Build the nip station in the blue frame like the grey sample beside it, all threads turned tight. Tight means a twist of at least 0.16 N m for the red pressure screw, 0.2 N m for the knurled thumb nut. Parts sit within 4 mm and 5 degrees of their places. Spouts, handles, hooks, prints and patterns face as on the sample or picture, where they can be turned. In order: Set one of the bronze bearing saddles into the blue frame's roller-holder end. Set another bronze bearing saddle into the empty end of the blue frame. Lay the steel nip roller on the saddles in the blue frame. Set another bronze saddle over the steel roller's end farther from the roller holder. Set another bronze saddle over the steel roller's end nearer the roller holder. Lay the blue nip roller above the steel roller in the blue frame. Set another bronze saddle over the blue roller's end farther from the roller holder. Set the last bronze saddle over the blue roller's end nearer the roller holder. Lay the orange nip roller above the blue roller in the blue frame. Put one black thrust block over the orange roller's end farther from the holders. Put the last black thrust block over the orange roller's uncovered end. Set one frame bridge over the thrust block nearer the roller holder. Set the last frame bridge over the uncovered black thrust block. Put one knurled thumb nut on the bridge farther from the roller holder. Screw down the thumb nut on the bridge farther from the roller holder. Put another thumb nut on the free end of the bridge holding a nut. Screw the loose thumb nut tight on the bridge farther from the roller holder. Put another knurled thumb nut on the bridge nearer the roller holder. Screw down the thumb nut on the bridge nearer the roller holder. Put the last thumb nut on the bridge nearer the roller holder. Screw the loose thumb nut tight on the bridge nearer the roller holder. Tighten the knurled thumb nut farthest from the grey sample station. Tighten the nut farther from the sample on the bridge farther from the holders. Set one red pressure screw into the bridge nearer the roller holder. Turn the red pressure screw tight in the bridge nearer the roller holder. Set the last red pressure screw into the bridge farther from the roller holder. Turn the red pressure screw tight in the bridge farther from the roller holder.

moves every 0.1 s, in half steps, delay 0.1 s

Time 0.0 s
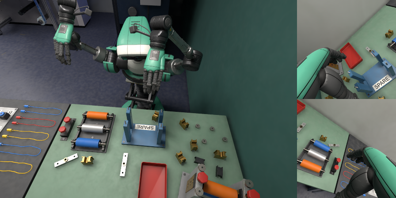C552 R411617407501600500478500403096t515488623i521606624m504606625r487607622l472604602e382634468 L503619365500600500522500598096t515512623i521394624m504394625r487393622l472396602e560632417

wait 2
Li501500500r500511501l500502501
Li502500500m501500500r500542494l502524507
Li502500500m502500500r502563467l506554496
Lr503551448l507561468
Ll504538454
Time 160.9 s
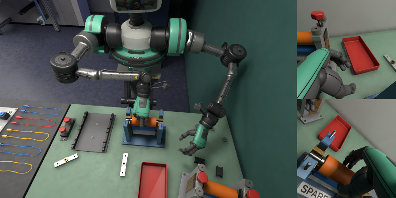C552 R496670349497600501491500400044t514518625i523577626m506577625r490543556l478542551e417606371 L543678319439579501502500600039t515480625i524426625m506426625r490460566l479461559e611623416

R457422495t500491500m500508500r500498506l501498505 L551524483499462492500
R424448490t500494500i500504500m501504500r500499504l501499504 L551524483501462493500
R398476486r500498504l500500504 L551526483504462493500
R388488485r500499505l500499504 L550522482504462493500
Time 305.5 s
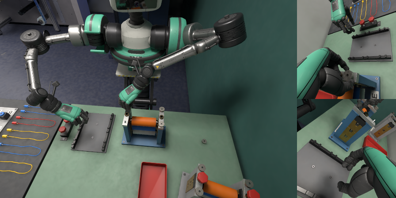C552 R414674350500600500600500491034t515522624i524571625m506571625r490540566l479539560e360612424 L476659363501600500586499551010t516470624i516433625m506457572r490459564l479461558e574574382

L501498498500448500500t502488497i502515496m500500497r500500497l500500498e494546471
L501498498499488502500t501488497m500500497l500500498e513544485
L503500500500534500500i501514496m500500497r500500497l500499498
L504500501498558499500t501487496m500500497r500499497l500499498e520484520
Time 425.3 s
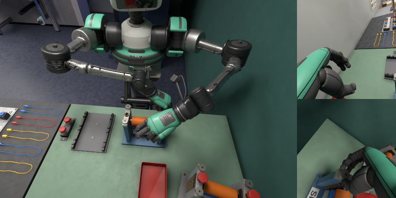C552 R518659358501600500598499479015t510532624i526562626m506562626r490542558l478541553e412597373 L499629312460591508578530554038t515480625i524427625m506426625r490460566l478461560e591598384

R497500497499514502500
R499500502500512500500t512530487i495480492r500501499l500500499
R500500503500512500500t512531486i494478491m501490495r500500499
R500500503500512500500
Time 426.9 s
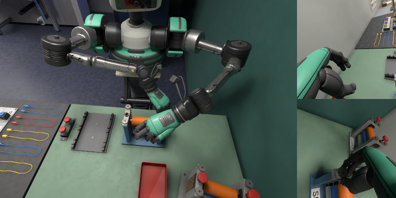C552 R517659356500600499577499436008t512535623i524564626m506553622r489543556l478542551e416589374 L499629312460591508578530554038t515480625i524427625m506426625r490460566l478461560e591598384

Rt513523491i496480492m500496497
R506498508t514522491
Rm500497498
R506498508501512498500t514523491i496479492m500500501
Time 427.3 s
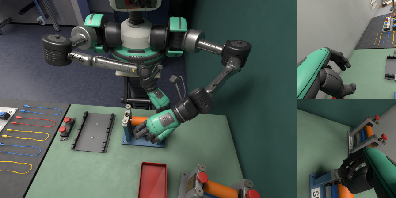C552 R517659356500600499575499434007t512535623i525564626m506550620r489543556l478542551e417589374 L499629312460591508578530554038t515480625i524427625m506426625r490460566l478461560e591598384

R506498508501526498500
R506498508500532500500t515523491i495479492m500499500
R506498508500532500500
R506498505500520500500t507520492i495484495m500499499
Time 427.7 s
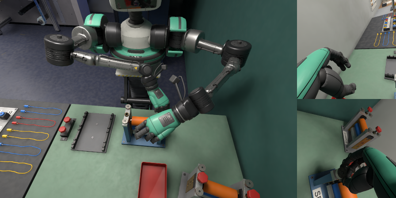C552 R517659356500600499562499422006t510536623i526563626m506550621r489543556l478542551e419588374 L499629312460591508578530554038t515480625i524427625m506426625r490460566l478461560e591598384

R506498505t508518493i495485495m500500499
Rt508517494m500501500
Rt509515495i496486495
R505496504
R505482504t509508498i497491497m500505502r500499502l500499501e506484505
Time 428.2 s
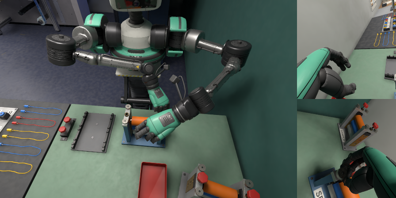C552 R517659357501600499558499418005t507537622i526564626m505551621r489543556l478542551e421588374 L499629312460591508578530554038t515480625i524427625m506426625r490460566l478461560e591598384

R505470504t508495501i499500499m501513504r501498505l501498505
R506472505t507486502i500506499m501518503r501496507l501497506
R503488505t505483502i500510499r500498507l501498507
Rt501488501i499508500m500508501
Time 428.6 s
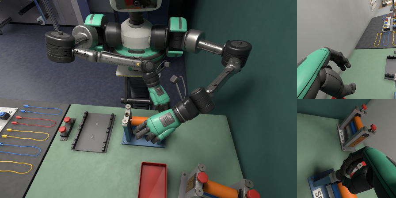C552 R517656357500600499558499418015t514533623i525564625m506563625r490541561l478540555e421585374 L499629312460591508578530554038t515480625i524427625m506426625r490460566l478461560e591598384

Rt500495500r500501503l500500502 L500500500
Rt500499500l500500501
Rr500500501
hold
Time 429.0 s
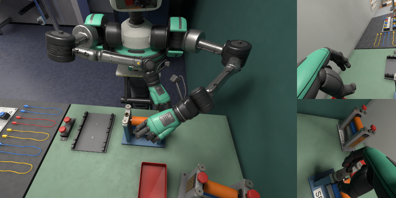C552 R517655357500600499558499418034t515522624i524572625m506571625r490540565l478539559e421585375 L499629312460591508578530554038t515480625i524427625m506426625r490460566l478461560e591598384

R500498503
hold
hold
R500498500
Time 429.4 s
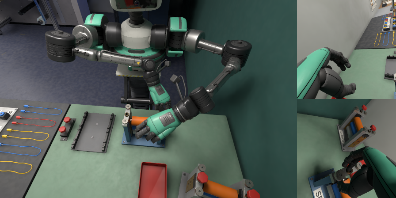C552 R517655357500600499558499418034t515522624i524572625m506571625r490540566l478539559e421585375 L499629312460591508578530554038t515480625i524427625m506426625r490460566l478461560e591598384

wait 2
R500516500
R500528500500496500500
R500522500500476500500
R500508500502452501500
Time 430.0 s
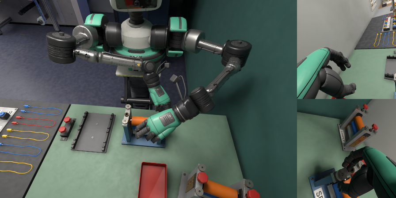C552 R517658357500600499558499419034t515522624i524572625m506571625r490540566l478539559e421587374 L499629312460591508578530554038t515480625i524427625m506426625r490460566l478461560e591598384

R497502500502436501500e468498507
R497498500500428500500
R500498500500426500500
R502500501502424501500
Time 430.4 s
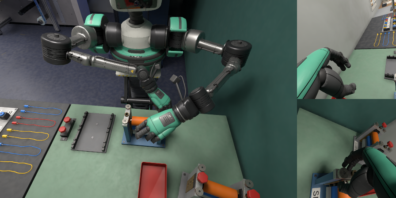C552 R517659357499600499587500451034t515522624i524572625m506571625r490540566l478539559e415588375 L499629312460591508578530554038t515480625i524427625m506426625r490460566l478461560e591598384

R503500500503424500500e489588485 Le500502500
R502500501501426498500e497614485
R499500502500432500500
R499498502500444500500
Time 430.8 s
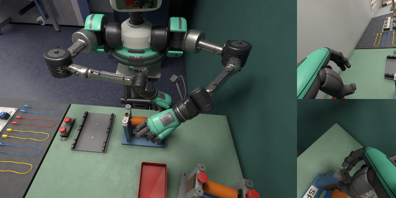C552 R518659357500600500600500505034t515522624i524572625m506571625r490540566l478539559e413606372 L499629312460591508578530554038t515480625i524427625m506426625r490460566l478461560e591598384

R500500503500468500500
R502500501
hold
R500500500500500500500
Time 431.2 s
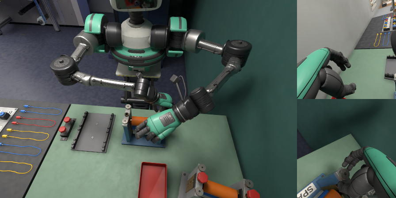C552 R517659357500600499595500531034t515522624i524572625m506571625r490540566l478539559e416611371 L499629312460591508578530554038t515480625i524427625m506426625r490460566l478461560e591598384

hold
hold
Rt500503500i500497500m500496500
Rt500509500i500491500m500490500
R499500502t500511500i500488500m500487500
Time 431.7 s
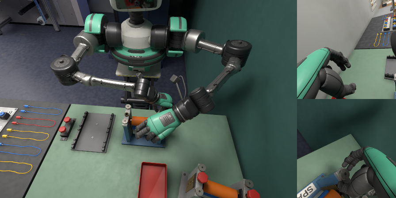C552 R518659357500600500595500531031t515524624i524570625m506569626r490540566l478539559e416611371 L499629312460591508578530554038t515480625i524427625m506426625r490460566l478461560e591598384

Rt500510500i500488500m500492500
Rt500503500i500499500m500497499
Rt501513495i498495497m500491495r500500499l501500499
Rt503526490i497489495m499485492r500500497l501500497
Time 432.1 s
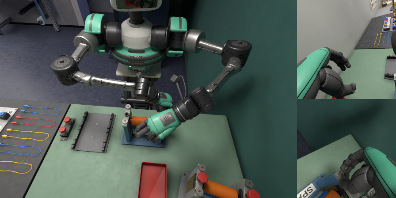C552 R518659357500600499595500531020t515529625i524563626m506564627r490540566l478539559e416611371 L499629312460591508578530554038t515480625i524427625m506426625r490460566l478461560e591598384

Rt504532486i497484494m499481491
Rt504530487r500500497l501500497
Rt503525490i498487496m500484493r500500497l501501497
Rt502520493i498490497m500486494
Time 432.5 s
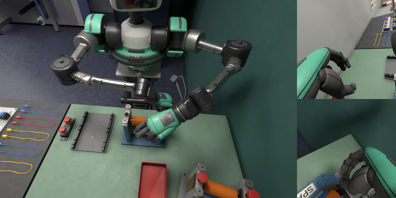C552 R518659357500600499595500531017t515531624i524562625m506564626r490540562l479539556e416611371 L499629312460591508578530554038t515480625i524427625m506426625r490460566l478461560e591598384

Rt502521492m499486494r500500497l500500498
Rt502524491i498488496m499484493r500501497l500500498
Rt503526489i498487495l500500498
Rt502521492i498489496m499486494r500501498l500501498
Rt502524491i498488496m499484493r500501498
